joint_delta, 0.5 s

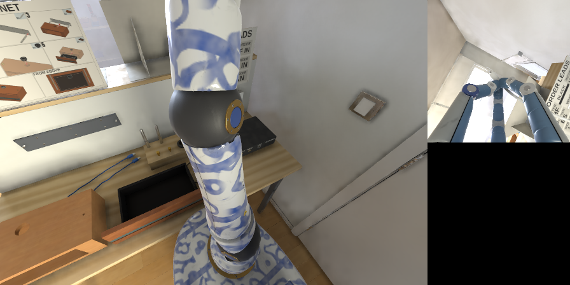R joints -32 17 -101 44 -130 -49 -17, 507 -259 1643, 85 -53 0, 0 0 -100, 0, tips 0 -3 144, 8 3 146, -8 3 146. Torso joints 502. Base. Camera 6 106 1524, 55 -37 -75, -55 -83 0

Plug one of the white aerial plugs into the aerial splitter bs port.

R503500502499501500500540t500525481i466481467m534482466 B498486500
